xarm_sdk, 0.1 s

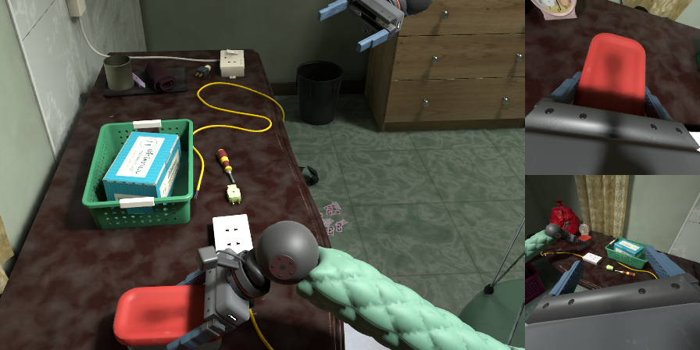R 650 -211 1047, 83 54 -15, 56 -79 25, 110. L 969 299 802, 78 0 -63, 0 -100 0, 97. Camera 867 799 1454, -4 -79 -61, -100 5 0
right.set_servo_cartesian([650.0, -210.7, 1047.1, 121.6, -73.2, 92.3])
right.set_gripper_position(850)
left.set_servo_cartesian([969.3, 298.7, 801.8, -179.9, -51.0, -0.2])
left.set_gripper_position(753)

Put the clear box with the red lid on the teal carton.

right.set_servo_cartesian([650.1, -210.5, 1047.1, 121.4, -73.1, 92.5])
left.set_servo_cartesian([969.2, 298.3, 805.2, -179.9, -51.1, -0.1])
left.set_gripper_position(734)
